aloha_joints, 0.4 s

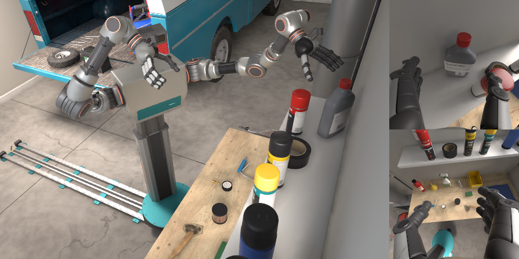R joints 123 28 -54 88 -90 101 -54, 481 -76 1641, 65 38 -66, 51 -86 1, 92, tips 0 -56 145, 23 54 147, 0 54 147, -23 54 147. L joints 104 32 -26 54 -143 92 -89, 762 424 1621, 84 6 -53, 7 -100 0, 126, tips 0 76 145, 23 -74 147, 0 -74 147, -23 -74 147. Torso joints 852. Base. Camera 1394 -456 2193, -68 35 -64, 50 86 -6
[1.809, 0.564, -0.456, 0.935, -2.489, 1.610, -1.552, 1.00, 0.000, 0.076, 0.145, 0.023, -0.074, 0.147, 0.000, -0.074, 0.147, -0.023, -0.074, 0.147, 2.148, 0.482, -0.940, 1.529, -1.571, 1.764, -0.935, 0.73, 0.000, -0.056, 0.145, 0.023, 0.054, 0.147, 0.000, 0.054, 0.147, -0.023, 0.054, 0.147, 0.852, 0.000, 0.000, 0.000]

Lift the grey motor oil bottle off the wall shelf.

[1.828, 0.546, -0.472, 0.891, -2.526, 1.594, -1.546, 1.00, 0.000, 0.076, 0.145, 0.023, -0.074, 0.147, 0.000, -0.074, 0.147, -0.023, -0.074, 0.147, 2.190, 0.469, -0.986, 1.506, -1.540, 1.748, -0.912, 0.73, 0.000, -0.056, 0.145, 0.023, 0.054, 0.147, 0.000, 0.054, 0.147, -0.023, 0.054, 0.147, 0.852, 0.000, 0.000, 0.000]
